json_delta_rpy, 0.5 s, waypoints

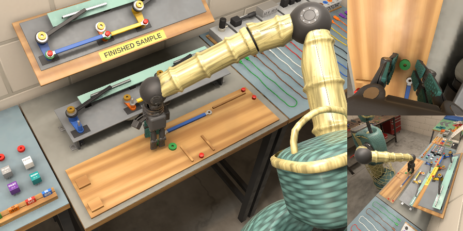R 679 -80 39, 0 0 -100, 97 -25 0, 45. Camera -17 416 1120, 51 -42 -75, -61 -79 3

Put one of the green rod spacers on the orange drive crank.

{"arm": {"position": {"x": -0.4, "y": -0.7, "z": -11.8}, "rotation": {"roll": 0.0, "pitch": 0.0, "yaw": -0.3}}}
